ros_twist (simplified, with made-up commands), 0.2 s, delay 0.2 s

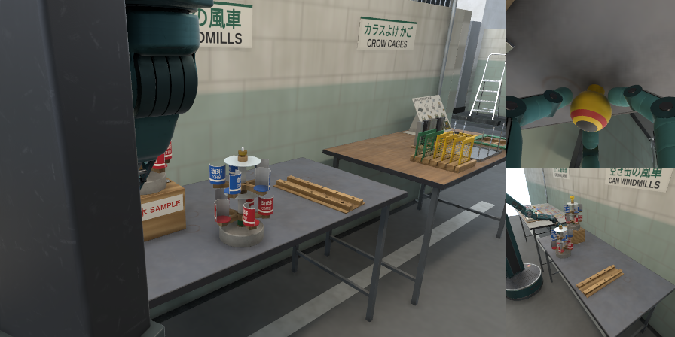R 354 530 32, -1 43 -91, -100 -3 0, 45, tips 0 -31 152, 26 15 152, -27 16 152. Base. Camera -356 -364 643, 86 40 -32, 43 -90 2

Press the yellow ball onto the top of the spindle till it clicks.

twist: {linear: {x: 0.000, y: 0.000, z: 0.000}, angular: {x: 0.00, y: 0.00, z: 0.00}}
gripper: {position: 0.022}
thumb: {thumb_x: 0.000, thumb_y: 0.108, thumb_z: -0.059}
index: {index_x: -0.137, index_y: -0.078, index_z: -0.097}
middle: {middle_x: 0.136, middle_y: -0.079, middle_z: -0.092}
cmd_vel: {linear: {x: 0.000, y: 0.000}, angular: {z: 0.00}}
